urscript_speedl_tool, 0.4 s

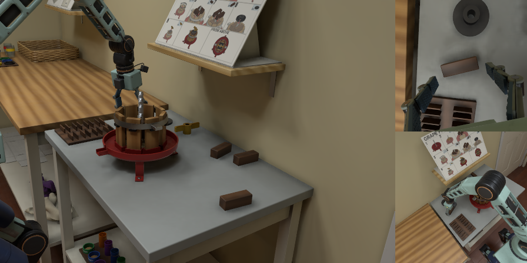R -226 500 1389, 9 99 14, 84 0 -54, 108. Base. Camera 550, 2 37 93, 100 -5 0

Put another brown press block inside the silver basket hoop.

speedl(in_tool([-0.001, 0.000, 0.035, 0.00, 0.00, 0.00]), a=5)
rq_move(55)
set_base([0.000, 0.000, 0.000])
